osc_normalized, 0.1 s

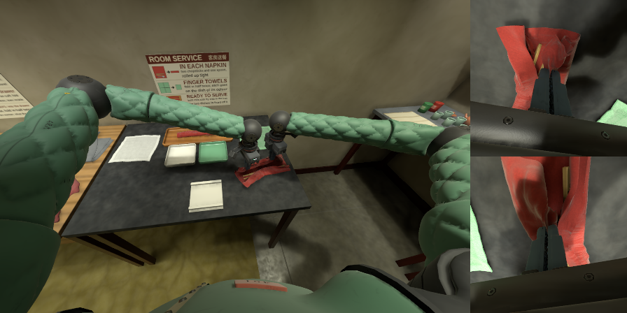R 656 -260 867, 0 -1 -100, -96 -28 0, 2. L 610 -128 867, 0 0 -100, 96 28 0, 2. Base. Head -7 46. Camera 144 -14 1436, 68 -8 -72, -12 -99 0

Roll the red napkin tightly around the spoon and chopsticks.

[-0.052, -0.015, 0.007, 0.000, 0.000, 0.000, 0.93, -0.045, -0.014, 0.002, 0.000, 0.000, 0.000, 0.93, 0.000, 0.000, 0.000, 0.000, 0.000]
